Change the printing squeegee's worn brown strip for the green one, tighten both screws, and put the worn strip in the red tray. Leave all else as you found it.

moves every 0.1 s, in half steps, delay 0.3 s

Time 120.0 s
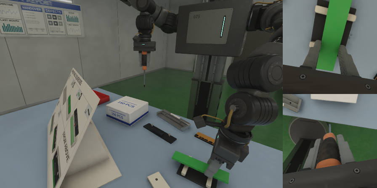C521 R505542451500600500404500529029e468441487 L551593332481598512555500584035e609497356

L473490598502516500500
L470492603502522500500
L472490601500526500500
L474490600500526500500
L472492601500526500500e463490519
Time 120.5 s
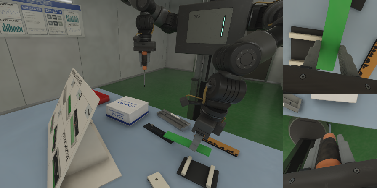C521 R505542451500600500404500529029e468441487 L545590354483598514564500577035e610492355

L472492601502524500500e458492522
L471492599502520502500e462492523
L473492598502516502500e458498524
L478492583500510500500
L483494561500506500500
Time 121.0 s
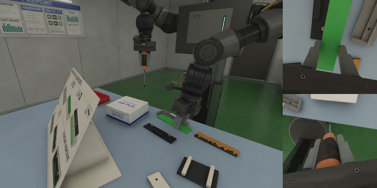C521 R505542451500600500404500529029e468441487 L538588380486597518579500561035e601490360

L490494535
L497500515
hold
hold
hold
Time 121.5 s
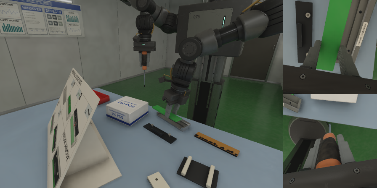C521 R505542451500600500404500529029e468441487 L534586394487597518582500557035e595490364

L509510510502500502500
L519524518505500503500
L524534525507500505500
L524534523508500506500
L518530516
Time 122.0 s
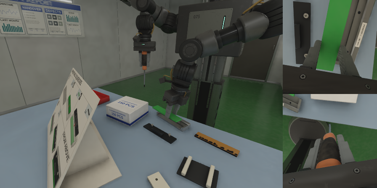C521 R505542451500600500404500529029e468441487 L536590396486597520582500557035e597493363

L508524508502500502500
L503522503
L500520500
L502512498
L503504497
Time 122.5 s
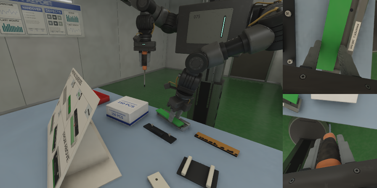C521 R505542451500600500404500529029e468441487 L539596399484596524582500557035e600500362

L502504498495500497500
L500506500490500494500
L498504500490500494500
L500502500
hold
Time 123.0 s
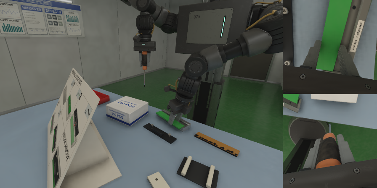C521 R505542451500600500404500529029e468441487 L539599398486597521582500557035e598501363

L502500500
hold
hold
hold
L500500500500500500510
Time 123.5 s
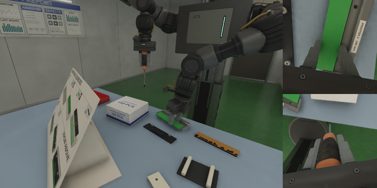C521 R505542451500600500404500529029e468441487 L539599398487597519582500557035e597500364

L500500500500500500505
hold
hold
hold
hold
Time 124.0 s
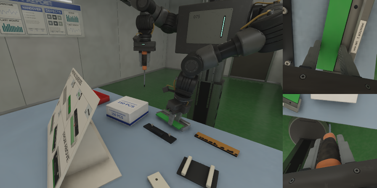C521 R505542451500600500404500529029e468441487 L539599398487597519582500557044e597500364

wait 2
L497500503505500493500
L494500508511500485500
L492500510514502480500
L491500512512502481500
L489500515508500488500
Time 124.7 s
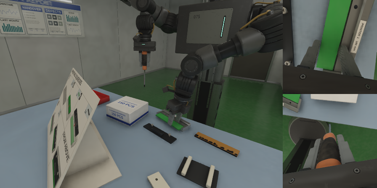C521 R505542451500600500404500529029e468441487 L539599399492597522582494557040e594500366

L491502516
L499500513
L504500507500500500500
L507500505
hold
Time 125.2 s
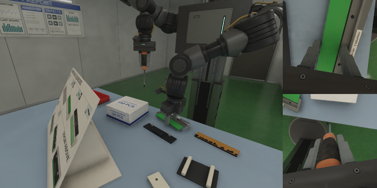C521 R505542451500600500404500529029e468441487 L537600403501596528581483556040e588501372

L503500503
L502498502
L500498500
L497494497
L497482495
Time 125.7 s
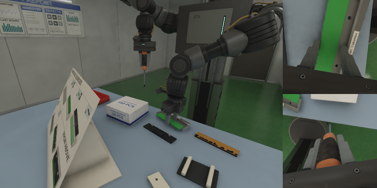C521 R505542451500600500404500529029e468441487 L538600403501596528581483556040e589501371

L495468489
L489464472498498502500e504464491
L481468451497494505500
L471472429492488510500
L466476415487482515500
